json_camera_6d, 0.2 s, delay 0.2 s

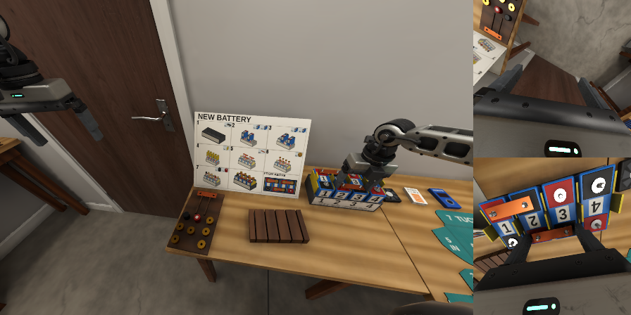R 392 93 531, 0 74 67, 99 10 -11, 86. L -393 -47 369, 0 74 67, -98 12 -13, 110. Base. Camera 535, 0 -74 -67
{"right": {"position": [0.392, 0.093, 0.531], "rotation": [0.148, -0.664, 0.733, 0.989, 0.096, -0.112], "gripper": 0.086}, "left": {"position": [-0.393, -0.047, 0.369], "rotation": [0.174, 0.663, -0.728, -0.985, 0.117, -0.128], "gripper": 0.110}, "base": [0.000, 0.000, 0.000]}

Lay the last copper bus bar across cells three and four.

{"right": {"position": [0.390, 0.084, 0.524], "rotation": [0.136, -0.665, 0.735, 0.991, 0.088, -0.103], "gripper": 0.086}, "left": {"position": [-0.393, -0.047, 0.369], "rotation": [0.174, 0.663, -0.728, -0.985, 0.117, -0.128], "gripper": 0.110}, "base": [0.000, 0.000, 0.000]}
